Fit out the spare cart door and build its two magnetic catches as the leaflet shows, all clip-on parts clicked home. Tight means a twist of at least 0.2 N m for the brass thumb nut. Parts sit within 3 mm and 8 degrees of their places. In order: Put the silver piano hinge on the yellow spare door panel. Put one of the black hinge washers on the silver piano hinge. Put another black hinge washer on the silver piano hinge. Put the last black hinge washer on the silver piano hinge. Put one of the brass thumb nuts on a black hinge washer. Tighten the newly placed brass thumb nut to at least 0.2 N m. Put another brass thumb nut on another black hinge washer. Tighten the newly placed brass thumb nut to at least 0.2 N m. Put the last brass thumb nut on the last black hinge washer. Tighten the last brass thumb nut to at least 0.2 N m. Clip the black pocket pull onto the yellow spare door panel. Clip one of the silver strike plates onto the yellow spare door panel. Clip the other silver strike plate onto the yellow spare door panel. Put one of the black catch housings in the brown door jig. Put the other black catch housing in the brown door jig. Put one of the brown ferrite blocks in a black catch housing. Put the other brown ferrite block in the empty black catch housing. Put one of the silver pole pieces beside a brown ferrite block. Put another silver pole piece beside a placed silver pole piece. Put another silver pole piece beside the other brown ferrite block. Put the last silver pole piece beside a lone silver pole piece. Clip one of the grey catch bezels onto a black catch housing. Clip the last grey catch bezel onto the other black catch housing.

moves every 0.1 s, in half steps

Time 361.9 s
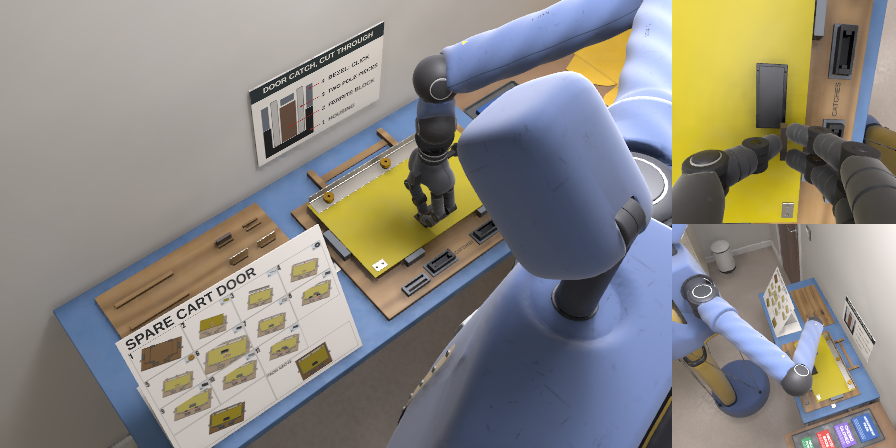C554 R551827497503600496560495420003t500486676i515512678m485512678e641694515

R622496492499500499500
R621498491497500497500
R607508490
R587518492497500497500
R553526496
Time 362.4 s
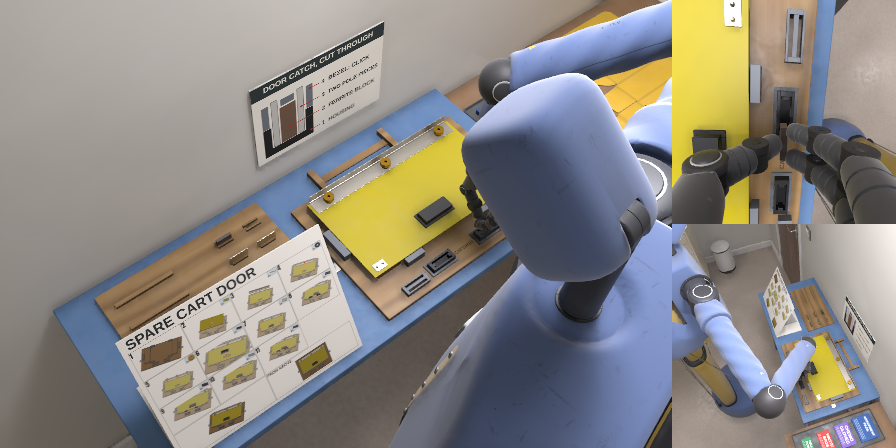C554 R578830495504600495560493420003t500486676i515512678m485512678e668690499

R520530498
R503520497
R500504497
hold
R502494496501502501500
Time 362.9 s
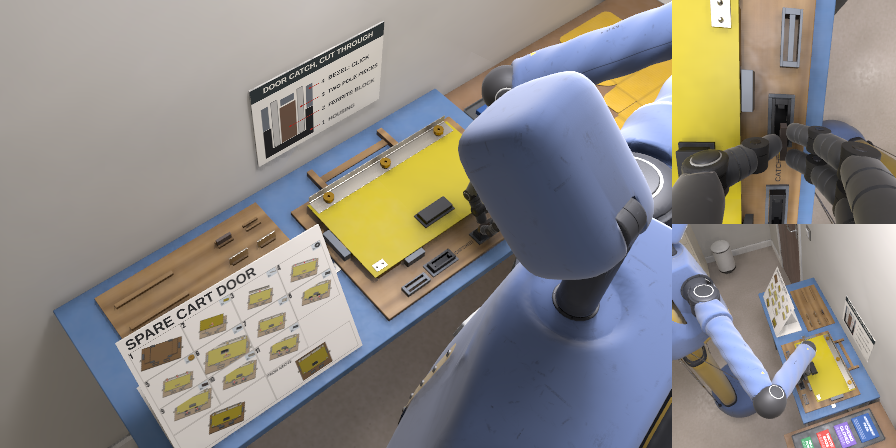C554 R581834495505600494560492420003t500486676i515512678m485512678e668690499

hold
hold
hold
hold
R500498497
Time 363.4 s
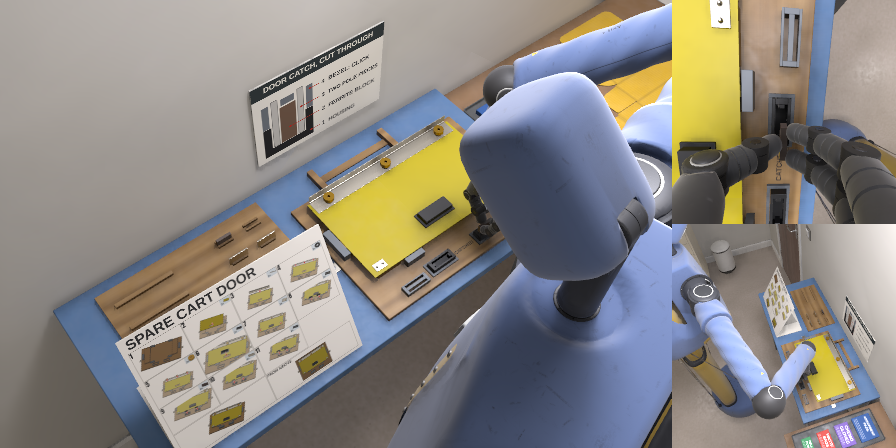C554 R581834495504600495559493420003t500486676i515512678m485512678e669690499

R500498497
hold
hold
R499496499503500503500
R500496500507502505500
R501498499507504505500
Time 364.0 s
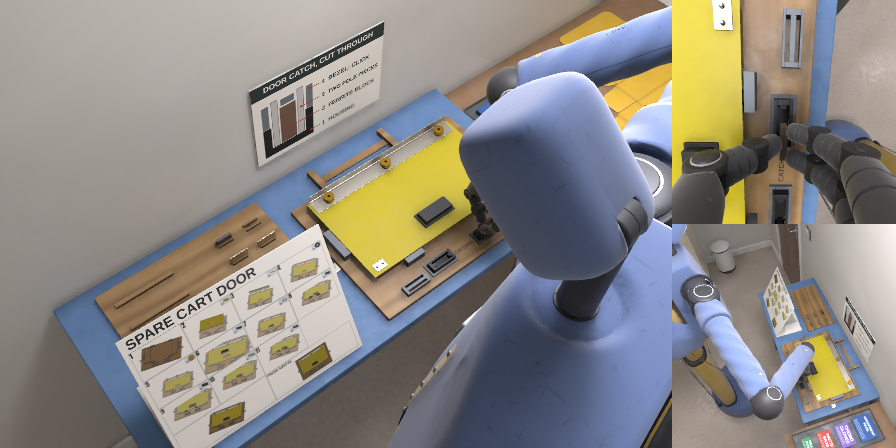C554 R581834496502600498558497419003t500486676i515512678m485512678e670689498

R500498497507504505500
R500496497
hold
hold
hold
R505500503494498503500
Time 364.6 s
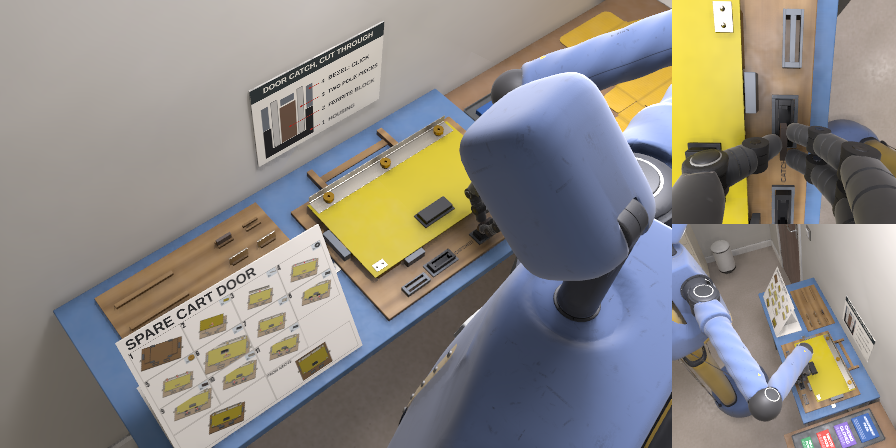C554 R581834496501600500557499418003t500486676i515512678m485512678e672689497

R512504508487498506500
R515504508485498508500e522498480
R512504508488498505500e516500485
R507506502493498504500e505504493
R501508499
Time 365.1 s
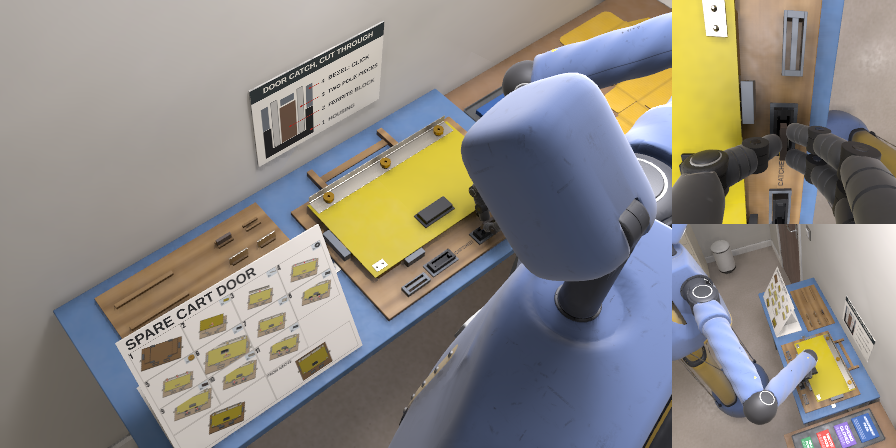C554 R584836498496599490559494420003t500486676i515512678m485512678e675689494

R501506499
hold
R504496499
R504496499
R500500497503500494500
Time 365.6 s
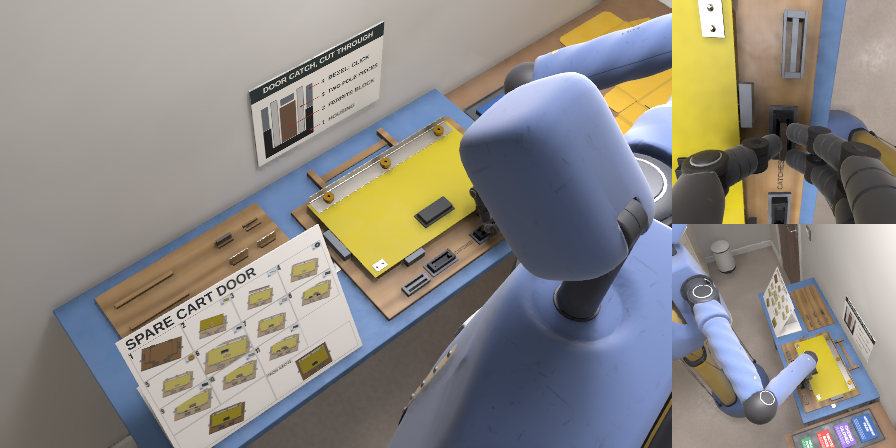C554 R584837498496599489559494420003t500486676i515512678m485512678e676689493

R496500496508500490500
R495500494509500489500
R496500496509500489500
R497502494
R499504496
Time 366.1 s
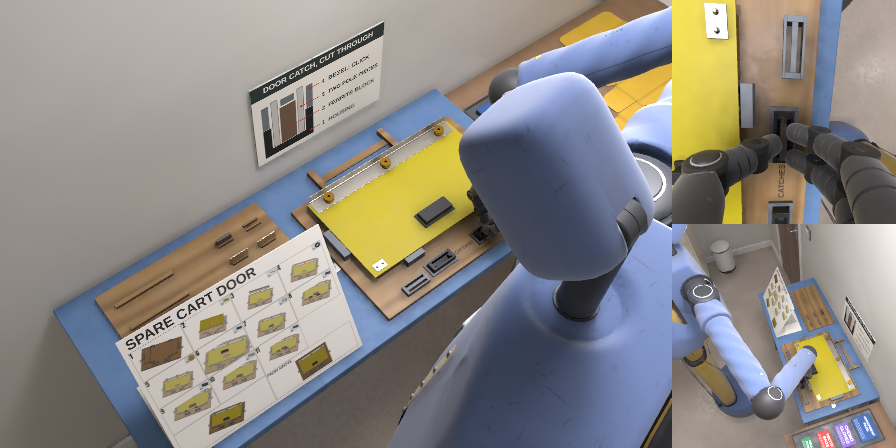C554 R584839498504600495559494419003t500486676i515512678m485512678e670690498

hold
hold
hold
hold
R500498497t500506498m500494498
R500500497
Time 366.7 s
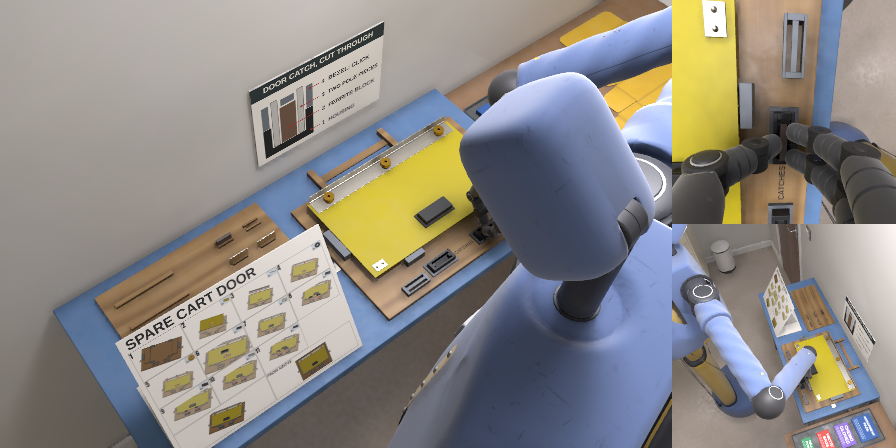C554 R584839498504600495559494419003t500486676i515512678m485512678e669690499

hold
hold
Rt500504499i500497499m500497499
Rt500501500i500500501m500501500
Rt500499500i500502500m500502500
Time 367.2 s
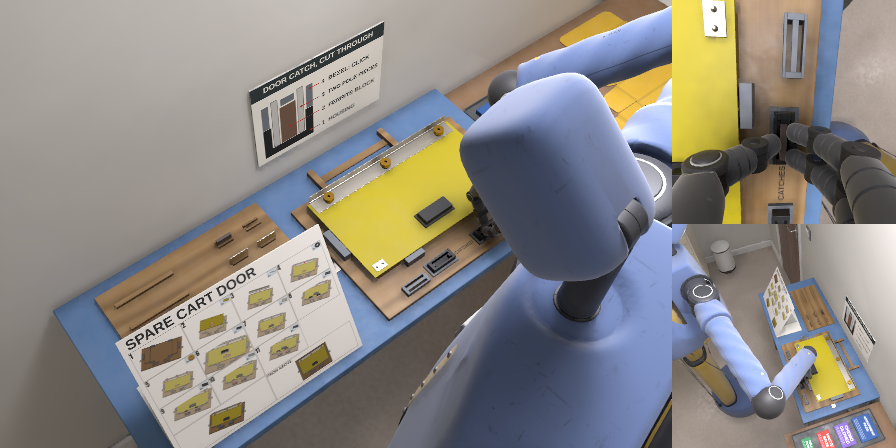C554 R584839498504600495559494419005t500485677i515512678m485513678e669690499

Rt500497500i500503500m500503500
Rt500496500i500505500m500504500
hold
Ri500504500m500504500
Rt500499499i500503500
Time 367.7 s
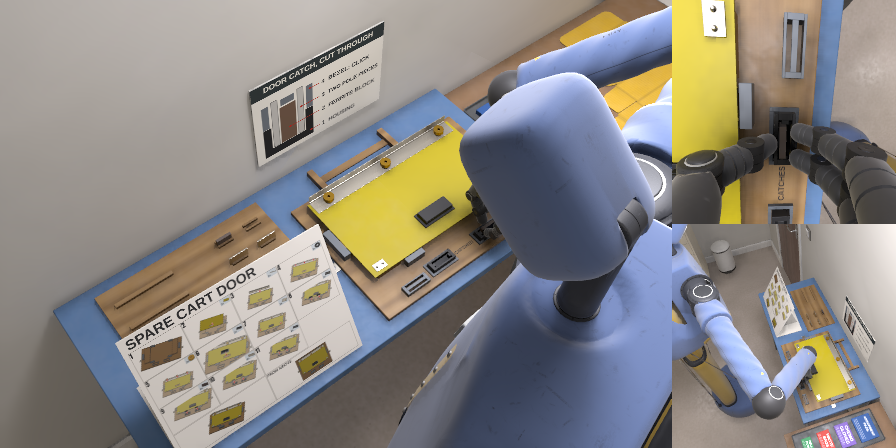C554 R584839498504600495559494419013t500481677i515517678m485517678e669690499

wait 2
Rt500499500
hold
R500488497503500500500m500500501
R500474497504500502500
R490460495505500506500
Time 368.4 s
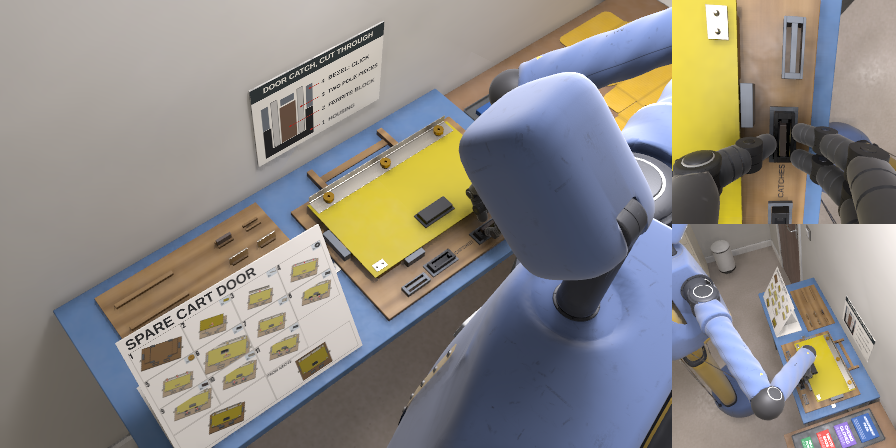C554 R584837498503600497559495419016t500480676i515518678m485519678e671690497

R475450496507500507500
R446458494
R408480491
R383496492501500499500
R377500495
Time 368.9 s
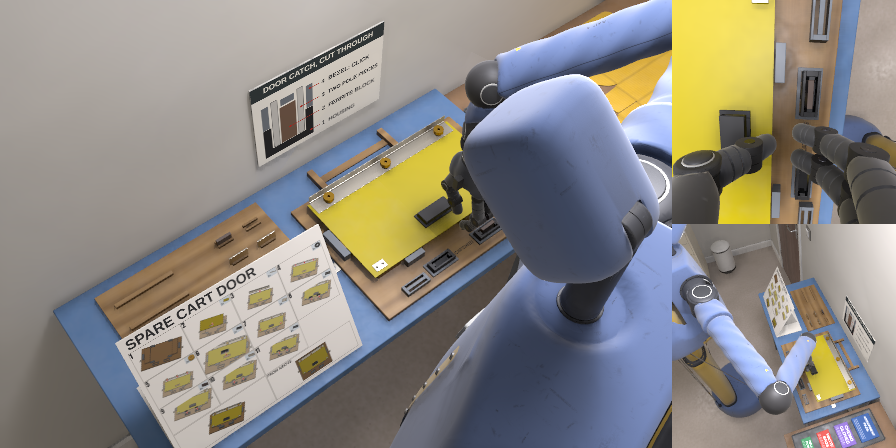C554 R565830497500600500559500419016t500480676i515518678m485518678e659692505

R380498492500498500500e385510563
R382496488e381508556
R383494490
R383496490
R382496491
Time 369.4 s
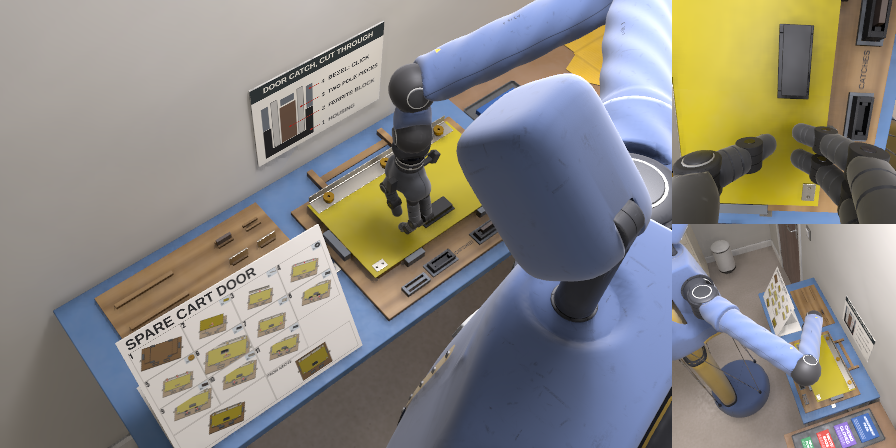C554 R531829495500600500559500420016t500480676i515518678m485518678e624696520

R382498491
R382498491501498501500e383510519
R382498491e382502515
R382496491
R382496491
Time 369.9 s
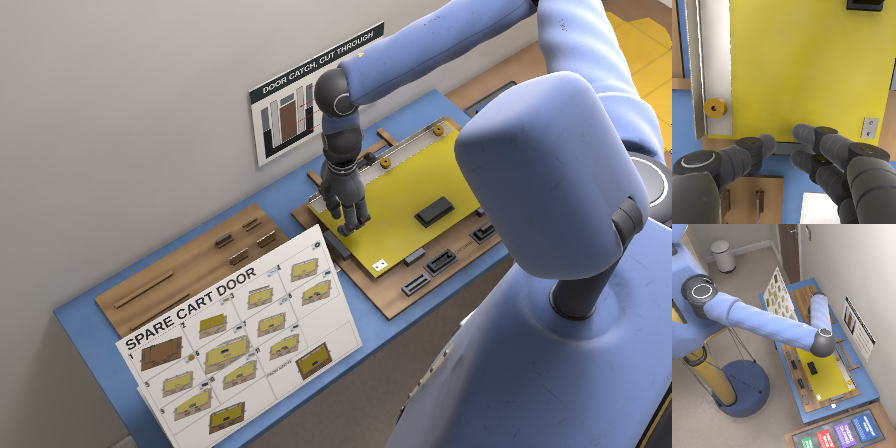C554 R501830493500600500560500420016t500480676i515518678m485518678e590698526

R382496491
R382498491
R382498491501498501500e389506487
R382496491
R382496491
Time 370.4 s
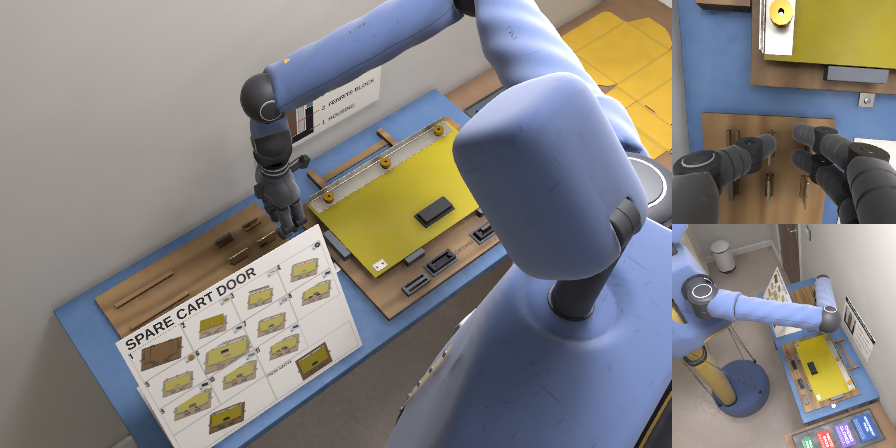C554 R464830491500600500561499421016t500480676i515518678m485518678e558700523

R383496490
R389500490
R401508492
R430518493501498501500e432516472
R466528495e463518482
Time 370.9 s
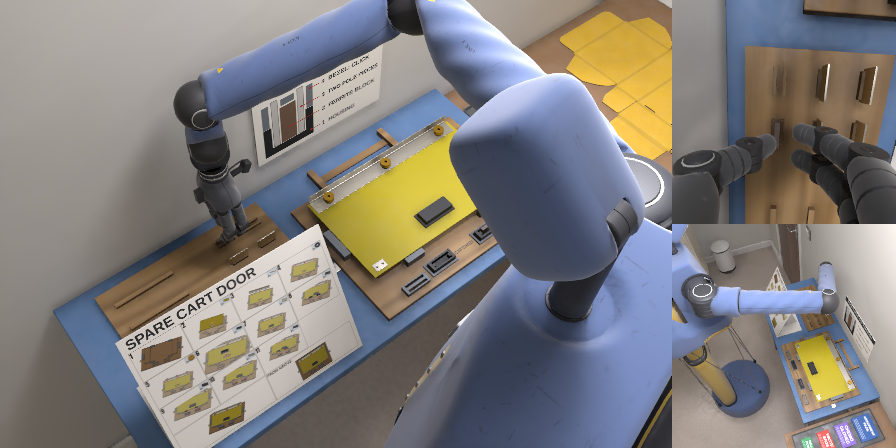C554 R438831489501600499561499421016t500480676i515518678m485518678e532703514

R492524497e488518492
Re499510499
hold
hold
R500498497
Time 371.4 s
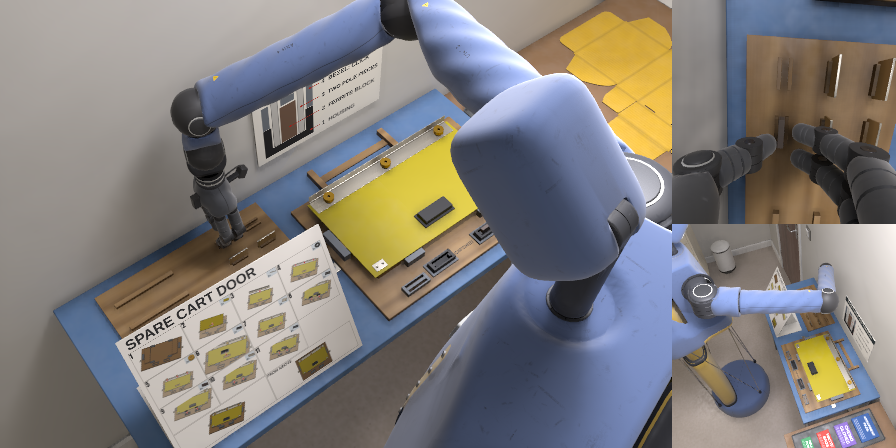C554 R435835489500600500562500421016t500480676i515518678m485518678e531705514

hold
hold
R503498497
hold
hold
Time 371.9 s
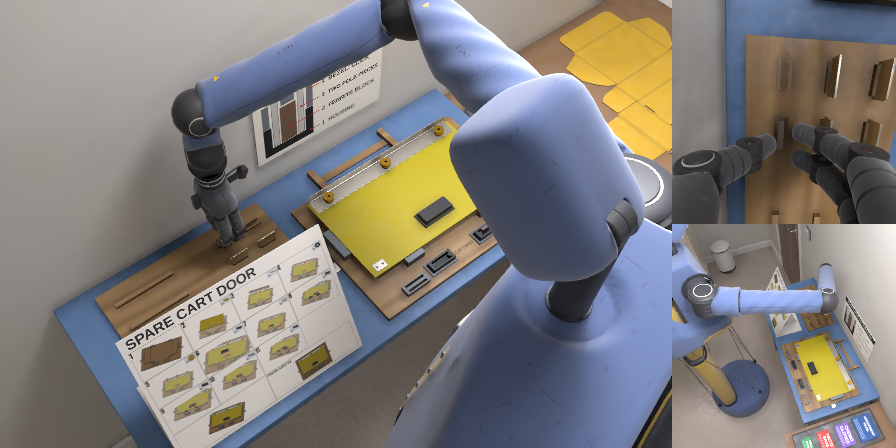C554 R435836489500600500562500421016t500480676i515518678m485518678e531705514

R500496497
hold
R500498497
R499506499
R500516500
R500520500
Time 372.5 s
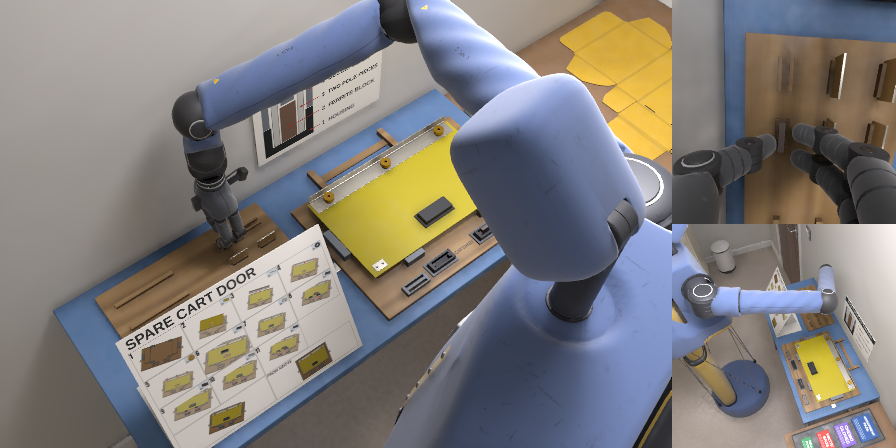C554 R435838490500600500562500421016t500480676i515518678m485518678e531706513

R500518500
R501512499
R501508499
R500504497
hold
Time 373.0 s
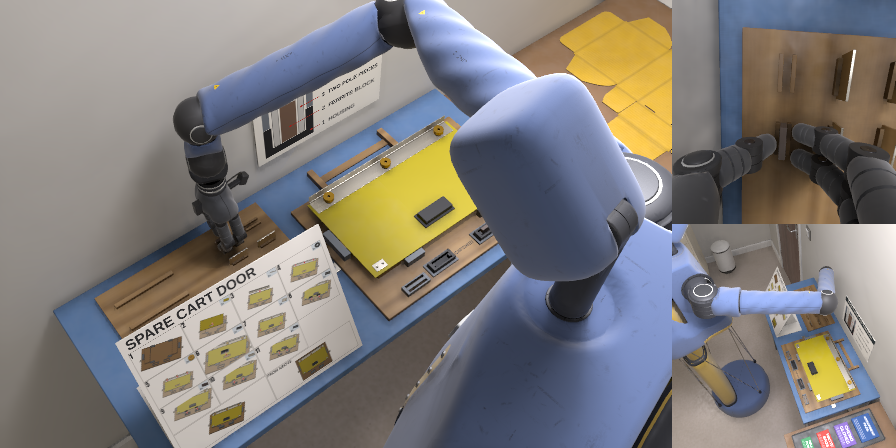C554 R435842490500600500562500421016t500480676i515518678m485518678e530708513

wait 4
R500494497
hold
hold
hold
Rt500504501i500496501m500494500
hold
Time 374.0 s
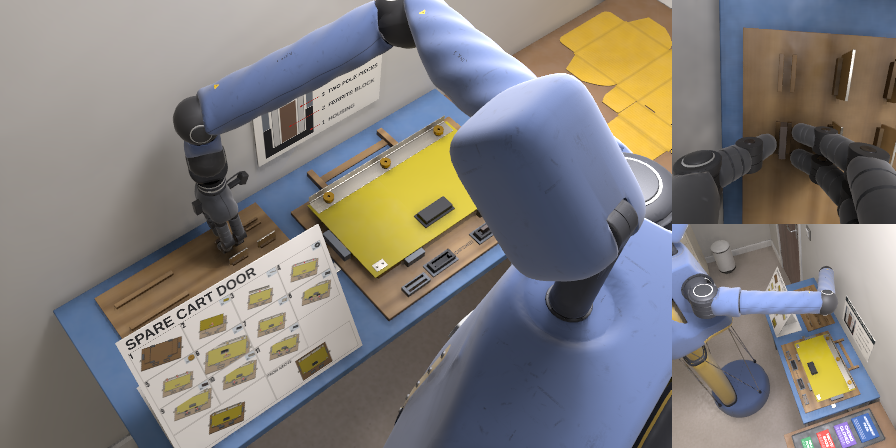C554 R435841490500600500562500421014t500481676i515518678m485518678e530708513

Rt500504500i500495500m500494499
Rt500506500i500494500m500494500
Rt500506500i500494500m500494500
Rt500501500i500498500m500499500
Rt500503498i500497498m500498498
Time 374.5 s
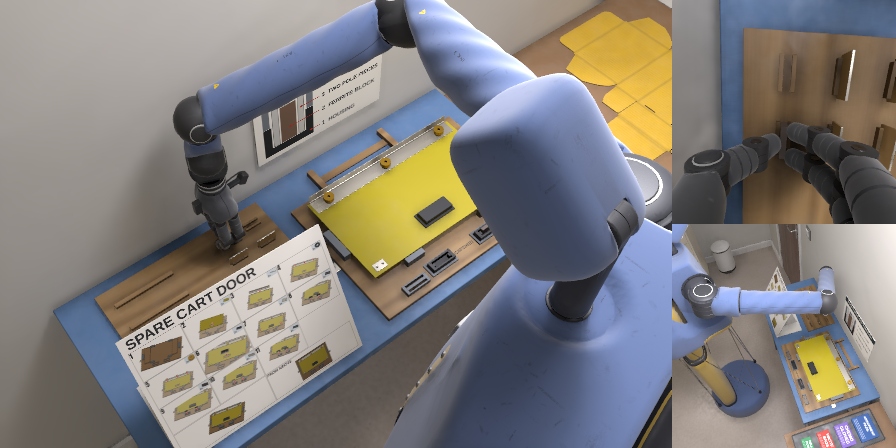C554 R435841490500600500562500421004t500485678i515512679m485511679e530708513

Rt500506496i500495497m500496497
Rt500509496i500494497m500494497
hold
R500494497m500494498
R501488499
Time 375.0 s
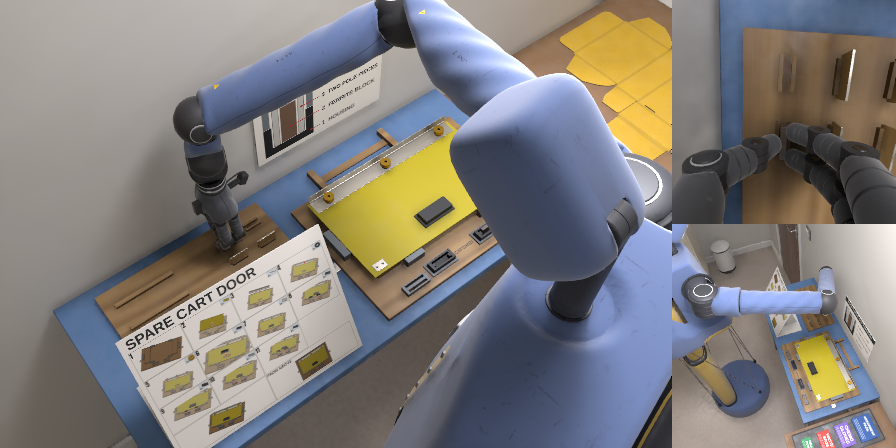C554 R435841490500600500562500421003t500486676i515511678m485511678e530708513

R501480499
R500476497
R499476496
R500476497
R500480497
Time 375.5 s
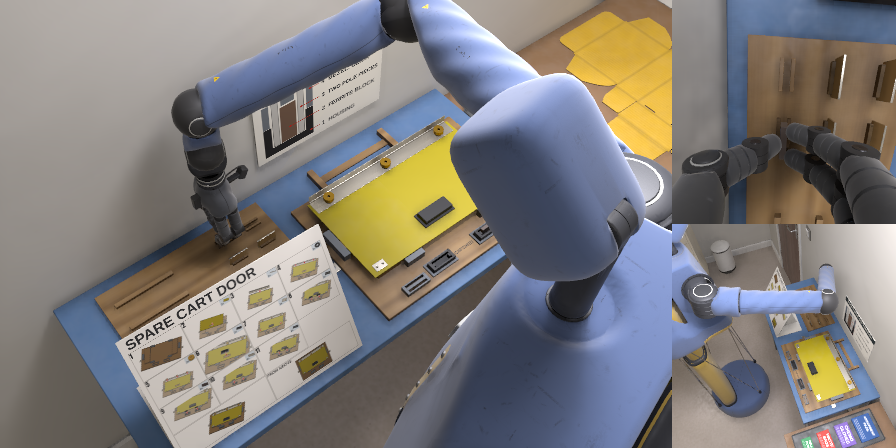C554 R435837490500600500562500421003t500486676i515511678m485511678e531705514

hold
hold
R500496497
hold
R504488496
R512474495
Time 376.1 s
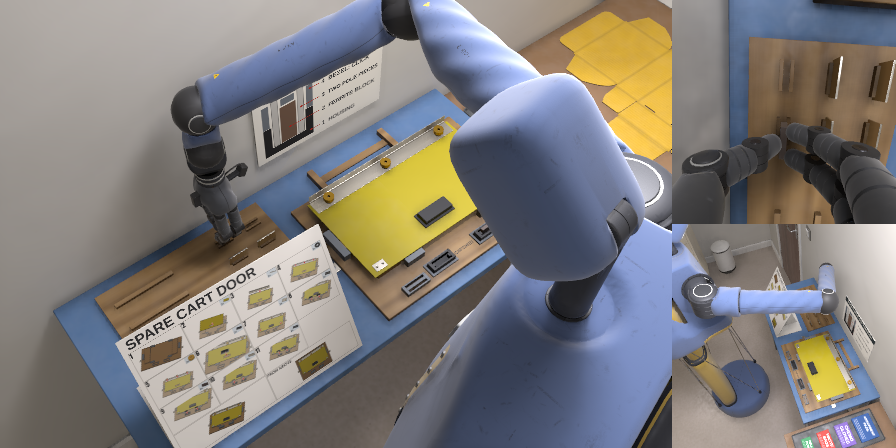C554 R435834490500600500562500421003t500486676i515511678m485511678e532705514

R536472492
R570484488e554492521
R600494485e575492527
R614496483
R618498482
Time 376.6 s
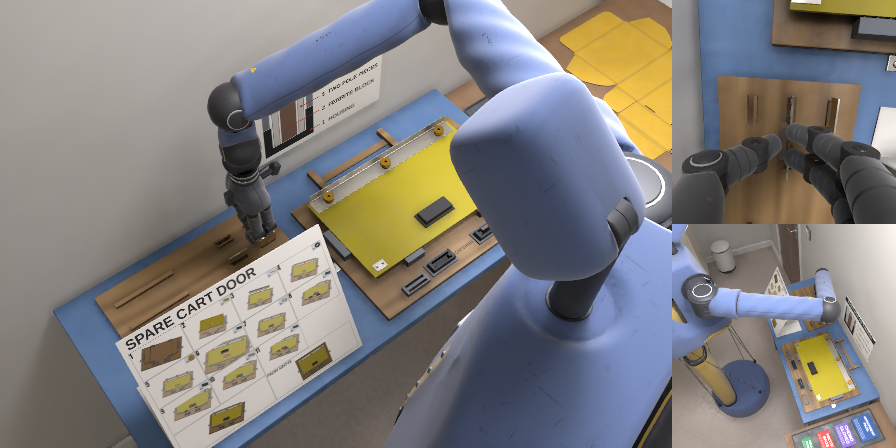C554 R456831487499600501562501421003t500486676i515511678m485511678e550701521

R619498479499502499500
R619498479
R618498482e601496514
R617498481e600494510
R617496481e605494506
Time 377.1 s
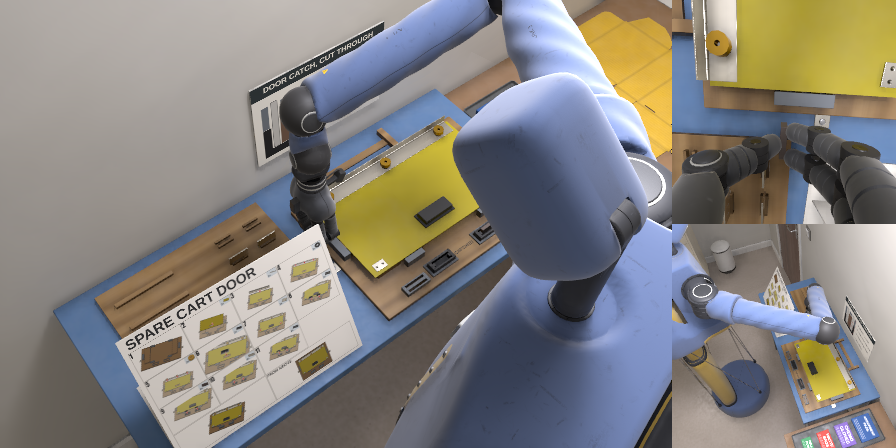C554 R489831483499600500561501421003t500486676i515511678m485511678e578701525

R618498482e609494502
R617496481
R619496479
R618498482
R620498481
